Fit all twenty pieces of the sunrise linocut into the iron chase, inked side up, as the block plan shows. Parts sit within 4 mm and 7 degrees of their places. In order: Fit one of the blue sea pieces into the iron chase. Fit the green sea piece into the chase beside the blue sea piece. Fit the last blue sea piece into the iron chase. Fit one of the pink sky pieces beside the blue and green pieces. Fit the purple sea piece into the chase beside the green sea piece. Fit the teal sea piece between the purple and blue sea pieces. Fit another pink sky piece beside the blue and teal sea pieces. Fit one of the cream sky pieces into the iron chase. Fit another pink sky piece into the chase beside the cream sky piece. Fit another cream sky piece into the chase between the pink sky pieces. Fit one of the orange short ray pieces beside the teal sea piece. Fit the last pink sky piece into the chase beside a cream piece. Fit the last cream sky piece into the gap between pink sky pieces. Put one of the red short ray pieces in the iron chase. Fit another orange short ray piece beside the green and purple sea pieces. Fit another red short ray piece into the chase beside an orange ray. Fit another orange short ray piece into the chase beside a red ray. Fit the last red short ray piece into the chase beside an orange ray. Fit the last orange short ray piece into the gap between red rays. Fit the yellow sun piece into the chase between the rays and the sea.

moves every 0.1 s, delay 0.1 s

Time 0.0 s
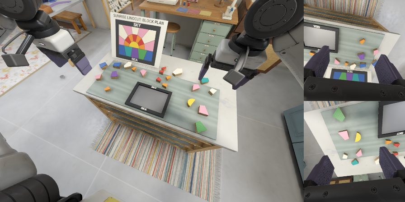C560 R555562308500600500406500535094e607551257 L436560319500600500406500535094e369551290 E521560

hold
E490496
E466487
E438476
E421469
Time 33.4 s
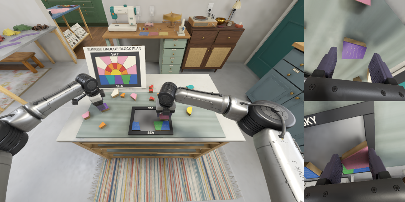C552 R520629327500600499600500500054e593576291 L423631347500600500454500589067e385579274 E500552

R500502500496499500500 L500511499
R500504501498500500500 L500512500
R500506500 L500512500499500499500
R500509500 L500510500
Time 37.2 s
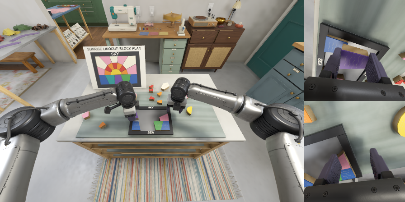C552 R535627334500600500599500489060e602575287 L478624322500600500483500598052e404578287 E500552

L538505483500507500500
L530505487500507499500
L523505490500507499500
L515505494499506500500
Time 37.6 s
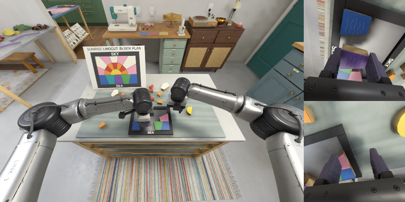C552 R535627334500600500599500489060e602575287 L495626315500600500493500600052e416579291 E500552

L509505496499504500500
L504503498500502500500
hold
hold
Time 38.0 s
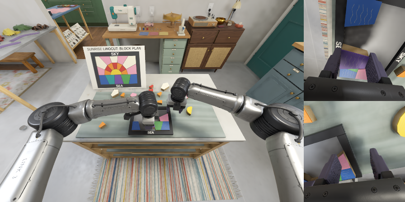C552 R535627334500600500599500489060e602575287 L499628313500600500499500600052e420581292 E500552

hold
hold
hold
L500499501
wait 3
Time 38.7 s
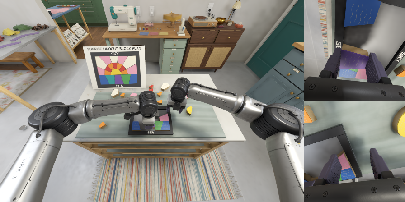C552 R535627334500600500599500489060e602575287 L499628313500600500499500600052e420580292 E500552

L500503500
L500507500
L500509500
L500510500
L500511500
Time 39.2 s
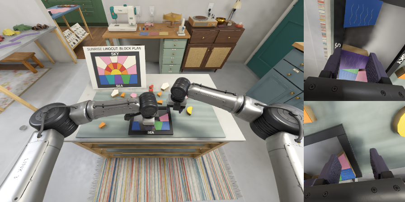C552 R535627334500600500599500489060e602575287 L499630313500600500499500600052e420582292 E500552

L500512500
L501510499
L502507499
L502504498
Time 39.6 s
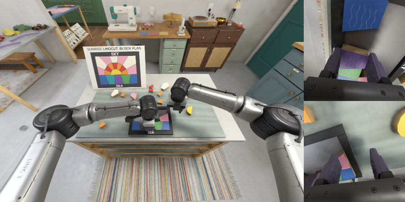C552 R535627334500600500599500489060e602575287 L499635313500600500499500600052e420584292 E500552

L502503498
hold
hold
hold
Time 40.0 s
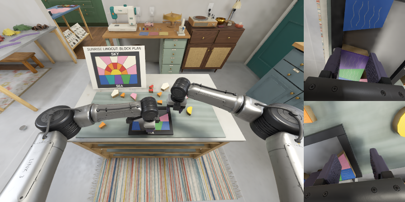C552 R535627334500600500599500489060e602575287 L500636313500600500500500600052e421585292 E500552

hold
L500500500500500500514
L500500500500500500505
hold
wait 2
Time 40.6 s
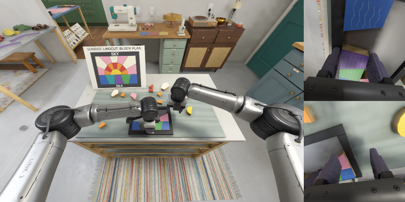C552 R535627334500600500599500489060e602575287 L500636313500600500500500600057e421585292 E500552

L500496500
L500492499
L500488500
L500487501
L500491501
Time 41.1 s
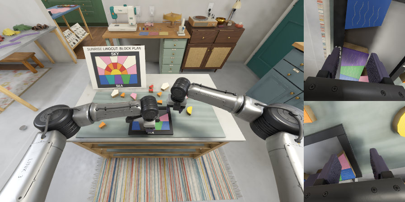C552 R535627334500600500599500489060e602575287 L500634312500600500500500600057e421584292 E500552

hold
L500500499
hold
hold
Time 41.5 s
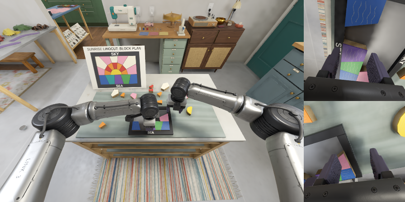C552 R535627334500600500599500489060e602575287 L500631313500600500500500600057e421583292 E500552

hold
B500499504
B500497515
B500495530
B500494546
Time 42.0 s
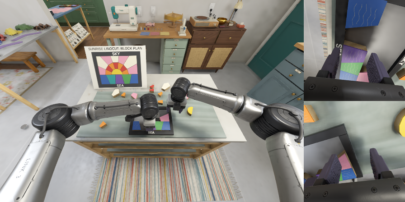C552 R532628332500600500599500490060e599575286 L497632311500600500499500600057e418583290 E500552

B500492558
B499491566
B498490571
B498490571
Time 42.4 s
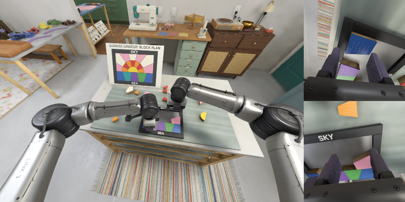C552 R528631330500600500600500492060e597578286 L494635308500600500496500600057e415586285 E500552

B498490567
B498492559
B498494548
B498496534
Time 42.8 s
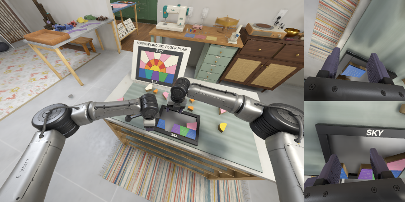C552 R527622331500600500600500491060e595570286 L492626309500600500498500600057e413577288 E500552

B499498518
hold
hold
hold
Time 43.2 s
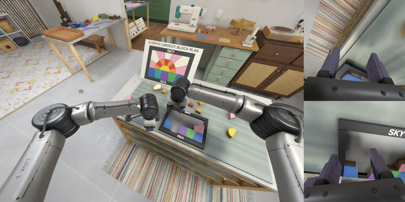C552 R530629330500600500599500488060e597576283 L495632309500600500500500600057e416584289 E500552

hold
L499500500
hold
hold
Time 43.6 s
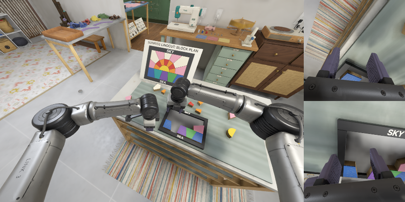C552 R530629330500600500599500489060e597576283 L495632309500600500500500600057e416584289 E500552

hold
hold
E490500
E465499
E433498
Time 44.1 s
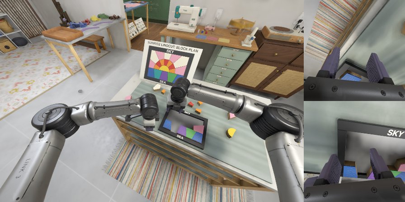C552 R530629330500600500599500489060e597576283 L495632309500600500500500600057e416584289 E500552

E408497
E401496
E417497
hold
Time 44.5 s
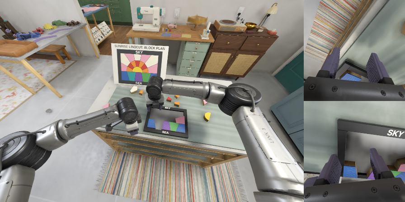C552 R505626337500600500599500516060e582573310 L477630307500600500473500596057e406581267 E481551

hold
hold
hold
hold
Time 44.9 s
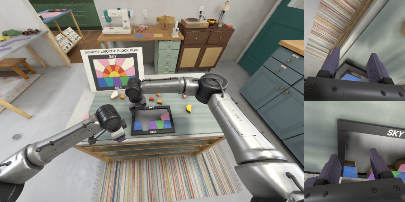C551 R479629332500600500593500537060e561576323 L459633297500600500452500588057e398584242 E471551

hold
hold
R505500504500503500504 L495495503500499500495
R512500509500507500500 L488491506500497500500
R520500515500511500500 L479491511500495500500
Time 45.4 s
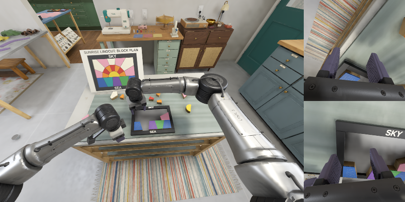C551 R480629333500600500594500535060e561576324 L457631298500600500451500587057e398584241 E471551

R527500519500513500500 L473493514500494500505
R533500524500514500500 L466496518500494500500
R538500528500514500500 L461499520500494500500
R540500530500513500500e532498497 L458500521500494500500
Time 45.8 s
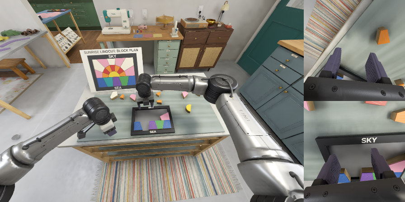C551 R493629342500600500599500516064e570577324 L444629305500600500444500583052e396582239 E471551

R541500530500513500500e531497496 L458500521500494500500
R541500530500514500500e527497496 L458499522501494501500
R541501530500514500500 L458500522501494501500
R541501530500514500500 L458501522500495500500
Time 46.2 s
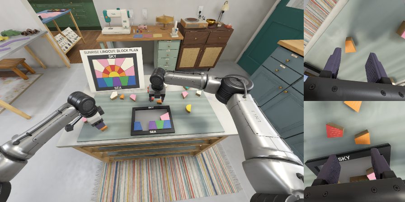C551 R510629355499600500600501496064e583576322 L426629314500600500437500577052e395582238 E471551

R541501530500514500500 L459503521500495500500
R540500530500513499500 L463503519501494501500
R540500530500513499500 L467503517501494501500
R540500530500514500500e513498496 L474503513500494500500
